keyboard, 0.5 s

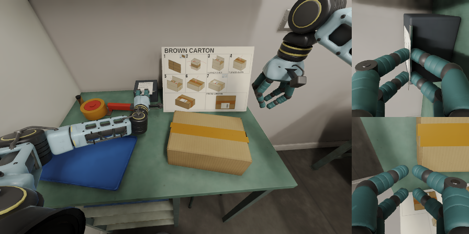R 273 279 343, 0 100 0, -99 0 17, 4, tips 19 -10 131, 19 10 131, -19 11 132, -19 -11 131. L -156 431 577, -8 14 99, 1 99 -14, 0, tips 19 6 130, 19 -7 130, -19 -8 130, -19 5 131. Base. Head 18 46. Camera 508, 0 72 70, 100 0 0

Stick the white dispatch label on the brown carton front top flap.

R> x1 L> r37 w8 k6 l1 middle 0 -1 1
